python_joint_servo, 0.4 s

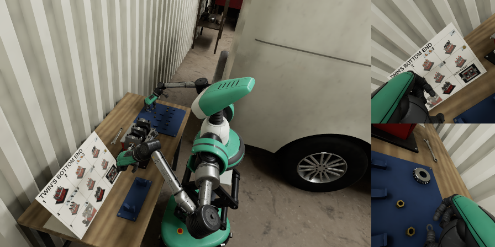R joints 92 67 -106 64 136 -53 -74, 551 -441 9, 0 0 -100, 64 77 0, 10, tips 18 29 107, 18 64 108, 6 44 74, -10 40 66, -21 39 60. L joints 101 101 -63 134 90 -81 33, 380 340 282, 0 1 -100, -100 1 0, 22, tips 15 -21 124, 15 -73 125, 6 -43 74, -10 -40 66, -21 -39 60. Torso joints 230. Base. Camera 96 935 1112, 9 -77 -63, -96 -23 14
right.servo_j([1.609, 1.167, -1.853, 1.111, 2.370, -0.923, -1.290])
right.gripper.move(0.010)
right.move_thumb(0.018, 0.029, 0.107)
right.move_index(0.018, 0.064, 0.108)
right.move_middle(0.006, 0.044, 0.074)
right.move_ring(-0.010, 0.040, 0.066)
right.move_little(-0.021, 0.039, 0.060)
left.servo_j([1.760, 1.768, -1.100, 2.341, 1.572, -1.412, 0.585])
left.gripper.move(0.022)
left.move_thumb(0.015, -0.021, 0.124)
left.move_index(0.015, -0.073, 0.125)
left.move_middle(0.006, -0.043, 0.074)
left.move_ring(-0.010, -0.040, 0.066)
left.move_little(-0.021, -0.039, 0.060)
torso.move(0.230)
base.move(0.000, 0.000, 0.000)

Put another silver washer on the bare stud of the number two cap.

right.servo_j([1.565, 1.148, -1.841, 1.083, 2.391, -0.904, -1.322])
right.move_middle(0.006, 0.044, 0.075)
left.servo_j([1.760, 1.766, -1.100, 2.340, 1.572, -1.413, 0.585])
left.move_middle(0.006, -0.044, 0.073)
